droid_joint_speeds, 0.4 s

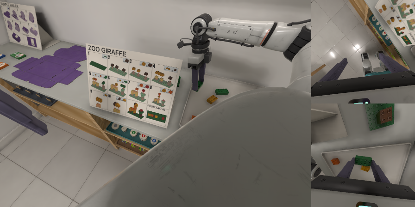R joints 92 79 -96 96 -89 101 2, 357 -490 91, -25 -6 -97, 26 -97 -1, 62. L joints 120 39 -87 114 121 -100 78, 346 138 295, 0 0 -100, 0 -100 0, 128. Torso joints 337. Base. Head -37 52. Camera 130 -46 499, 49 -37 -78, -60 -80 0

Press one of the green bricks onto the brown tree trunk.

[0.11, -0.72, -0.10, -0.91, -0.06, -0.03, -0.80, 0.60, 0.00, 0.00, 0.00, 0.00, 0.00, 0.00, 0.00, 0.00, 0.000, 0.000, 0.000, 0.000, 0.00, 0.00]
